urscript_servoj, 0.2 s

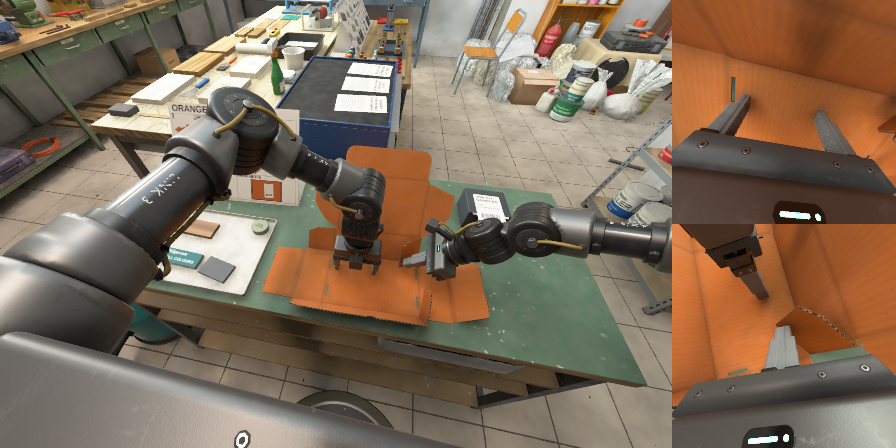R joints 84 36 -114 104 -27 0 -118, 512 -98 50, 11 61 -78, 99 -3 11, 0. L joints 91 1 -121 92 -60 -4 4, 488 38 15, 7 0 -100, 5 -100 0, 90. Torso joints 761. Base. Head 12 50. Camera 123 16 633, 63 13 -77, 21 -98 0
servoj([1.4588, 0.6281, -1.9874, 1.8083, -0.4730, -0.0054, -2.0593]) # right
rq_move(255) # right
servoj([1.5907, 0.0094, -2.1069, 1.6055, -1.0391, -0.0631, 0.0681]) # left
rq_move(47) # left
set_torso([0.761])
set_base([0.000, 0.000, 0.0000])
set_head([0.2092, 0.8737])

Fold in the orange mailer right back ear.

servoj([1.4302, 0.5484, -1.9860, 1.6971, -0.4536, 0.0270, -2.0636]) # right
servoj([1.5707, 0.0046, -2.1204, 1.5884, -1.0256, -0.0743, 0.0512]) # left
rq_move(46) # left
set_torso([0.760])
set_base([0.000, 0.000, -0.0002])
